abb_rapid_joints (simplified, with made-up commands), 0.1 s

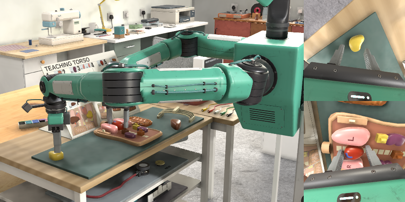R joints 93 -4 -102 69 -83 80 -25, 603 142 823, 1 0 -100, -99 -13 -1, 56. L joints 101 57 -110 83 -83 79 -118, 644 448 836, 0 1 -100, 61 -79 0, 51. Torso joints 518. Camera -296 1529 1411, 46 -84 -29, -88 -47 0
T_ROB_R: MoveAbsJ [93.4,-4.3,-102.2,69.0,-83.0,79.5,-25.1], v10, fine, tool0;
T_ROB_R: g_MoveTo 56.4;
T_ROB_L: MoveAbsJ [100.6,57.3,-110.5,83.2,-83.5,79.1,-118.1], v10, fine, tool0;
T_ROB_L: g_MoveTo 51.2;
Set_torso [518.3];

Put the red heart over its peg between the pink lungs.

T_ROB_R: MoveAbsJ [93.4,-4.5,-102.1,68.7,-82.8,79.9,-25.4], v20, fine, tool0;
T_ROB_R: g_MoveTo 62.4;
T_ROB_L: MoveAbsJ [100.7,57.3,-110.5,83.4,-83.5,79.1,-118.1], v10, fine, tool0;
